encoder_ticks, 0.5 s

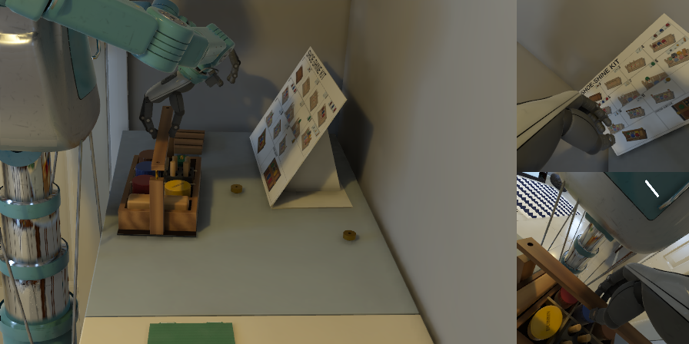R joints 63 -18 -95 52 101 -88 -109, 271 119 172, -1 0 -100, -100 4 1, 20, tips 15 28 125, 24 63 126, 6 64 125. L joints -12 46 -7 124 0 -60 54, 416 370 214, 28 9 -96, -92 -27 -29, 13, tips 15 -33 124, 24 -61 125, 6 -61 125. Torso joints 456. Base. Camera 325 -1461 800, 9 91 -41, 100 -8 5
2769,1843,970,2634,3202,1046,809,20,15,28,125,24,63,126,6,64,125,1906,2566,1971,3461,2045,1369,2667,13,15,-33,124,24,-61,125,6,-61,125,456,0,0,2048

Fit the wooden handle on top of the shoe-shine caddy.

2761,1838,969,2616,3201,1046,808,5,18,56,115,22,47,121,5,52,120,1906,2566,1970,3461,2044,1369,2667,13,15,-33,124,24,-61,126,6,-60,125,456,0,0,2048
